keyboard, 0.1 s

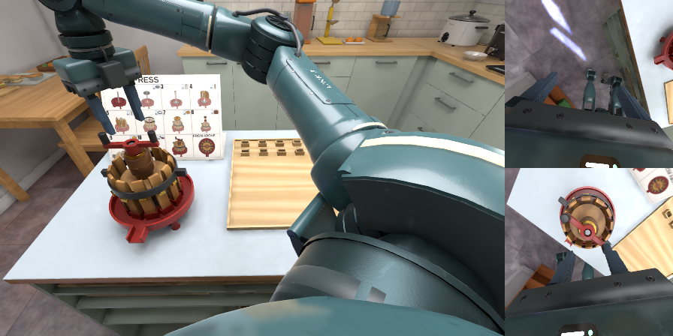R -257 211 386, 1 100 1, 55 -1 83, 53. L -438 170 -9, 0 100 0, 64 0 76, 110. Base. Head -50 41. Camera 511, 0 66 75, 100 0 0

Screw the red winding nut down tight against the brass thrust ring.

R> d18 r8 s13 q5
